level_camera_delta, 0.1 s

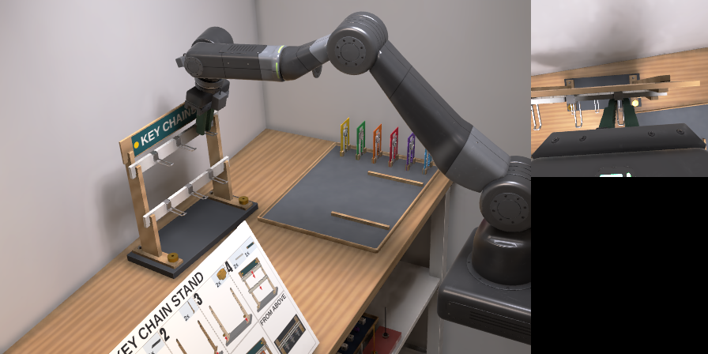R -218 840 1676, -22 96 16, 56 0 83, 13. Base. Camera 1107, -4 51 86, 100 8 0

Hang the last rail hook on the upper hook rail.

R500501500500500500511
